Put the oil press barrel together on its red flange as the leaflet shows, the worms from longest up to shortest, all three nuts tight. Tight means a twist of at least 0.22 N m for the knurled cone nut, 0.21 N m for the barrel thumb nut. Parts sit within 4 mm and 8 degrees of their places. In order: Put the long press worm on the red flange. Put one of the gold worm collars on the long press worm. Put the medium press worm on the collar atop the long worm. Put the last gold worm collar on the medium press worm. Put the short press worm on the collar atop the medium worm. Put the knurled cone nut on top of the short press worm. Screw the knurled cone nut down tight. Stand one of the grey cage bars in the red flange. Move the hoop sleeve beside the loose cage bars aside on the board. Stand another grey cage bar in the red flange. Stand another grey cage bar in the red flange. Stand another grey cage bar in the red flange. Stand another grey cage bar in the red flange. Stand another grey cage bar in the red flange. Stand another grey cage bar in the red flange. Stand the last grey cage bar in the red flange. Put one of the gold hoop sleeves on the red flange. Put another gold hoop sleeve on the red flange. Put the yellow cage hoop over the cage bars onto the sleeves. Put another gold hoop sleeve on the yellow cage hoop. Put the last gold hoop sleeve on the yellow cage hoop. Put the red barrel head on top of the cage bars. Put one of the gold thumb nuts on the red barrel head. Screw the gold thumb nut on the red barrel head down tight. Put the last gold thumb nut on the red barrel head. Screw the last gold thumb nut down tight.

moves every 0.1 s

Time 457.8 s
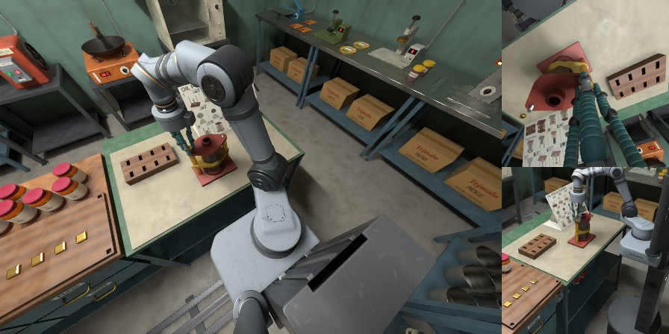C557 R438631357500600500436500423029e490544331

R501500499500500499514
R501500499500500499511
R500500499
hold
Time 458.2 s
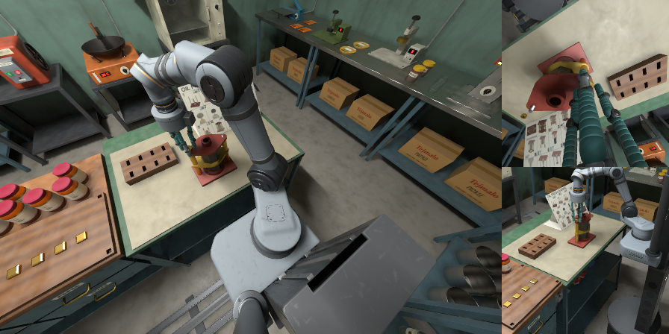C557 R439631357501600499435500424040e490544331

R499500500500499500500
R500500500500498500500
R500500500500495500500
R500500501500485500500e503503502
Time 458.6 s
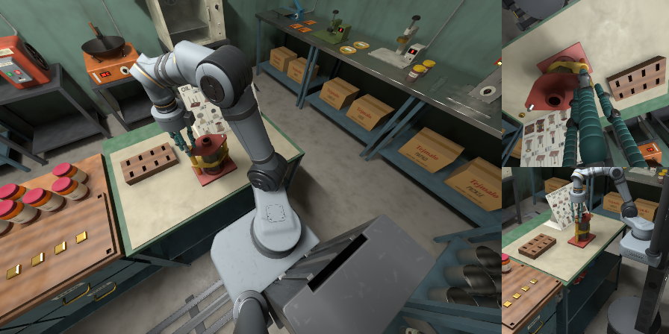C557 R438631356501600500438500421040e489544331

R500500501500473500500
R501500500500461500500
R500500499499452500500
R499500500499449500500
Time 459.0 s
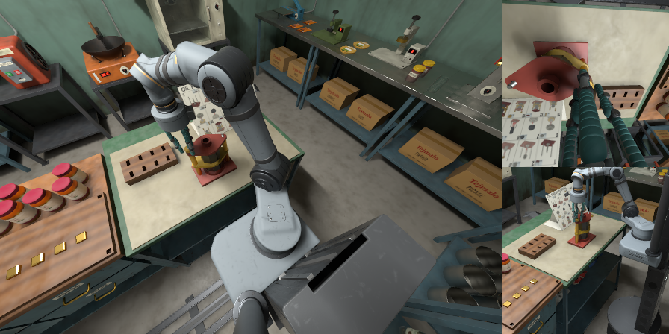C557 R439631356501600499489500401040e490545332

R500500501500449500500
R500500500500448500500
R500500499500448500500
R500500500500448500500
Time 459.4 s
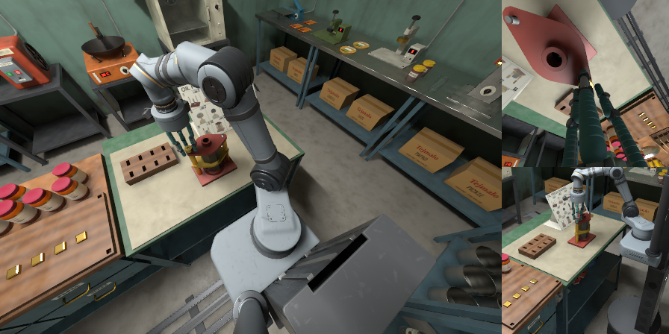C557 R438631356501600500554499416040e490545332

R500500501500448500500
R500500501499448500500
R500500500499449500500
R500500500500449500500
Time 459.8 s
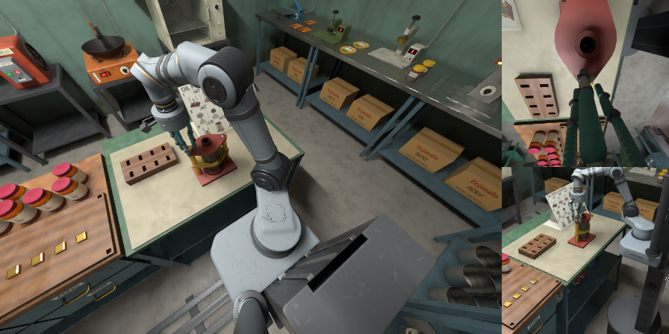C557 R438631357501600499599499487040e490545332

R500500500500448500500
R500500500500448500500
R500500500500449500500
R500500500500449499500
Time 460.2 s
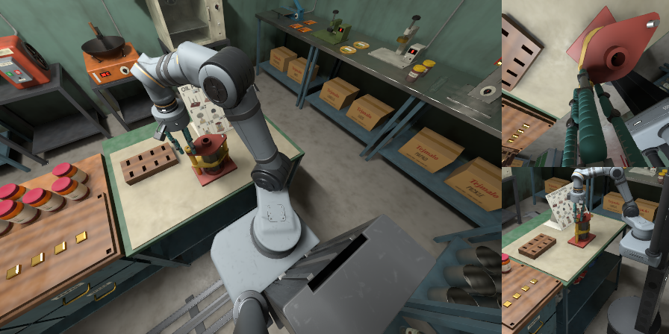C557 R438631357500600500580500561040e491545332

R500500500500448499500
R500500500500448500500
R500500500499448500500
R500500500500448500500
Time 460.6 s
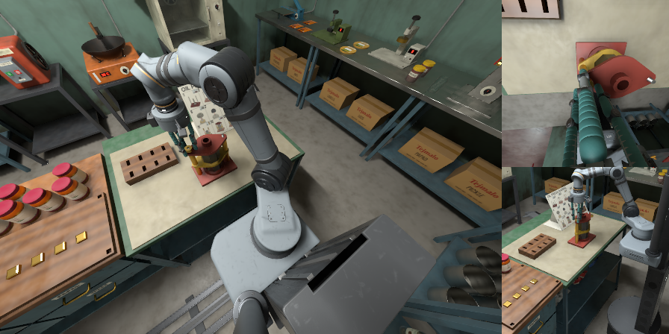C557 R438631357501600499513501599040e490545332

R500500500500448500500e501503502
R500500499500448499500
R501500500500449499500
R500500500500449500500
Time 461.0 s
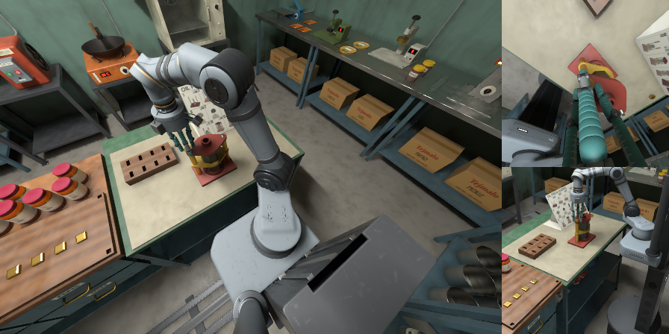C557 R438631356501600500440501580040e490546332

R499500500500448500500
R500500500500448500500
R500500500500449499500
R500500500500449499500
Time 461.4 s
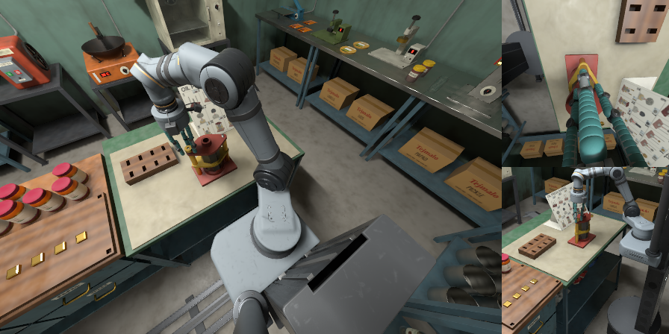C557 R438631357501600500401501515040e491546332

R500500500500450500500
R500500500499457500500
R500500500500466500500
R500500500500481500500
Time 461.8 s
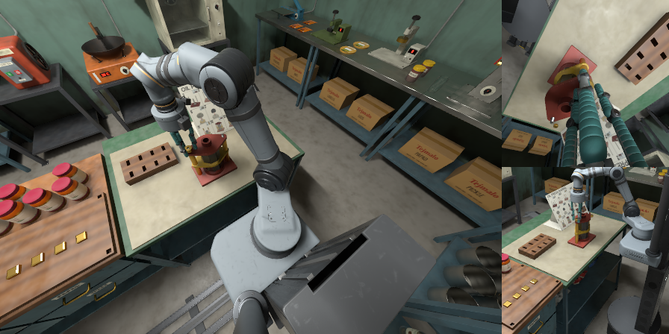C557 R438631357501600499412500452040e491546332

R500500500
hold
R500500500500500500480
hold
